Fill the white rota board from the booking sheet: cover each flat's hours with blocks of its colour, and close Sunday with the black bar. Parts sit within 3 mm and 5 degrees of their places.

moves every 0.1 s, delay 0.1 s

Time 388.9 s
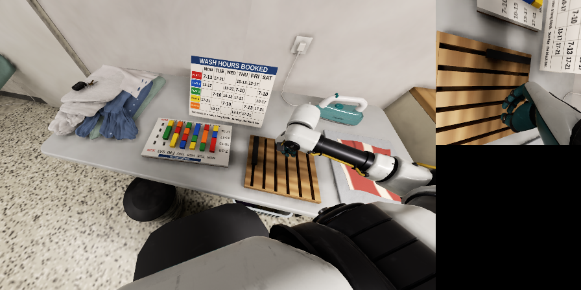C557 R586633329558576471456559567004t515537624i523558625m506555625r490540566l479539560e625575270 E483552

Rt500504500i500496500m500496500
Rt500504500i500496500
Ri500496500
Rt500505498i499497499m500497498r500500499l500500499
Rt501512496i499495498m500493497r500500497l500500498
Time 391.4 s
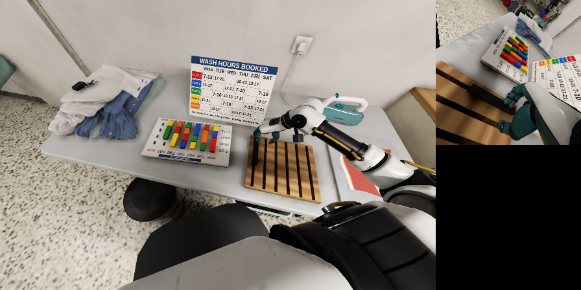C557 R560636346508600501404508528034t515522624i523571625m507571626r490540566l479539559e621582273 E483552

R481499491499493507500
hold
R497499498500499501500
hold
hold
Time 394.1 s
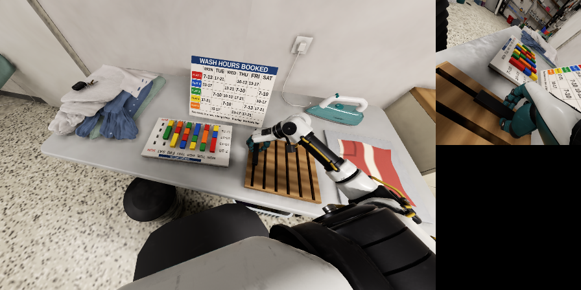C557 R554647343500600500402500520021t515527624i524563625m506563625r490540566l479539559e613599269 E483552

Rr500500497
R500496499i499493498m500491497r500500497l501500497
R499487499t501516496r500500497
R498476500r500500497
R491467506500503501500i499492498m499491496r500500497l500500498
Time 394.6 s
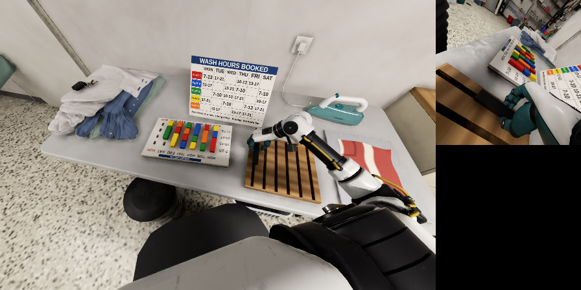C557 R555645343500600500402500520019t515528624i524562625m507562626r490540561l480539555e614597269 E483552

R482465514500505502500
R473473521500508503500
R467484525500510503500r499501498l500501499
R463494528501512503500
R461498531501512503500
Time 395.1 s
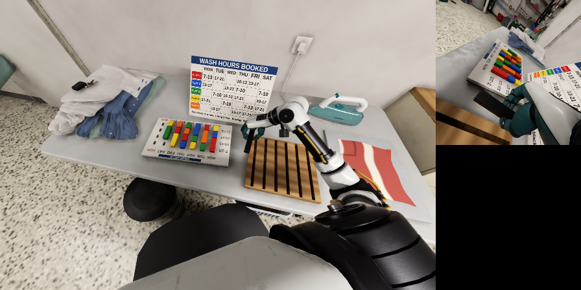C557 R544633352496600500405496532019t515528624i524562625m506562625r490540558l479540552e605604276 E483552

R459500532501512503500r500501499l500501499
R458501532501513503500
R458501532502513503500
R459501531503513503500i499493498r500502499l500501499
R466501526502511503500
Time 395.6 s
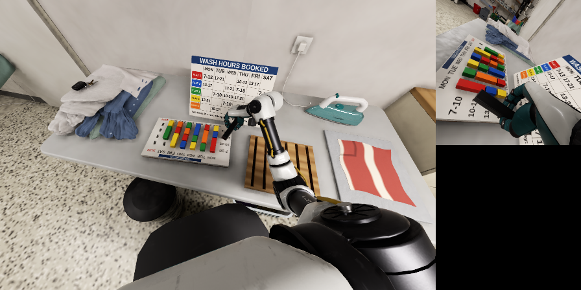C557 R526634366491600502414491549019t515528624i524562625m506562625r490541557l478541551e569621285 E483552

R474501519502509502500
R486500511
hold
hold
hold
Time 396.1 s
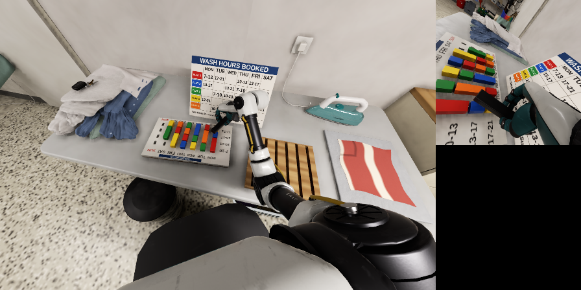C557 R515635375488599505420487559019t515528624i524562625m506562625r490543556l478542551e553622288 E483552

hold
R499498499 B500500503
B500500513
B500500528
B500500543
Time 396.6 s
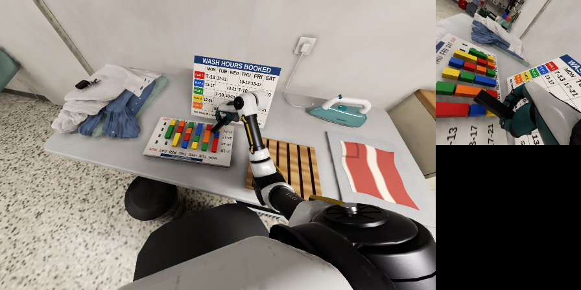C557 R515635375488599506420487559019t515528624i524562625m506562625r490543556l478542551e553622288 E483552

B500500555
B500500564
B500500571
B500500575
B500500574
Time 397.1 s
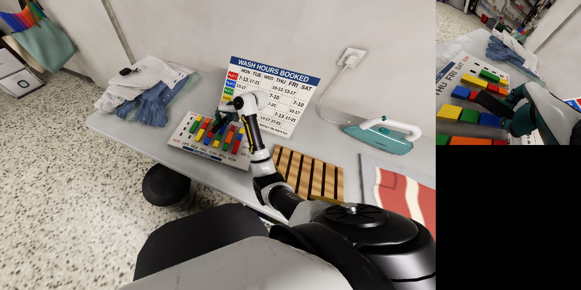C557 R515635375488599506420487559019t515528624i524562625m506562625r490543556l478542551e554622287 E483552

B500500570
B500500564
B500500554
B500500541
B500500528
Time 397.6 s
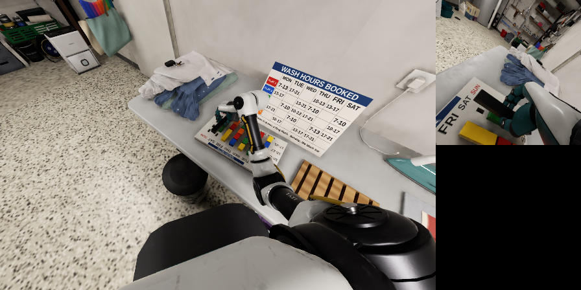C557 R515635375488599506420487559019t515528624i524562625m506562625r490543556l478542551e554622287 E483552

B500500513
hold
hold
R499497510 B500500500
R499497520
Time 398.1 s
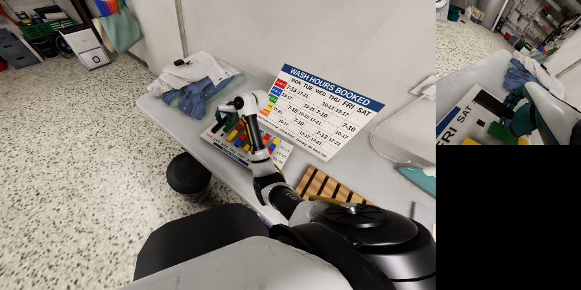C557 R515635375488599506420487559019t515528624i524562625m506562625r490543556l478542551e553622288 E483552

R499501525501499500500
R500506521
R500510512
R500510504
R499507499
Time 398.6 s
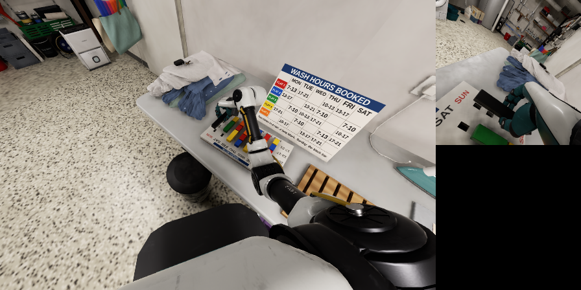C557 R515637384488599506420487558019t515528624i524562625m506562625r490543556l478542551e551618295 E483552

hold
Rt500516495i499494498m500490496
hold
hold
R500499499
